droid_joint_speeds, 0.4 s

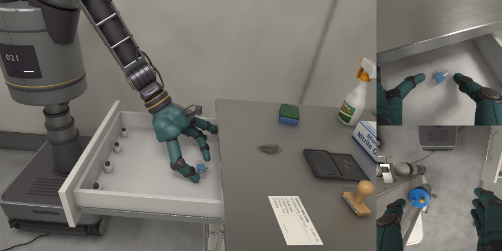R joints -23 46 -5 86 -18 57 -59, 725 23 381, 0 0 -100, 0 100 0, 202, tips 0 -119 232, 37 116 235, 0 116 235, -37 116 235. L joints 11 69 -49 109 4 -27 138, 490 764 33, 20 59 -79, 95 -32 0, 86, tips 0 59 232, 37 -165 206, 0 -56 235, -37 -165 206. Torso joints 234. Camera 1149 729 614, -84 -2 -55, -6 100 6

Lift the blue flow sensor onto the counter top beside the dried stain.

[0.00, 0.00, 0.00, 0.00, 0.00, 0.00, 0.00, 0.00, 0.000, 0.000, 0.000, 0.000, 0.000, 0.000, 0.000, 0.000, 0.000, 0.000, 0.000, 0.000, 0.01, 0.02, 0.01, -0.02, 0.01, 0.00, 0.00, 0.71, 0.000, -0.035, 0.000, 0.000, 0.000, 0.000, 0.000, 0.036, 0.000, 0.000, 0.000, 0.000, 0.000]
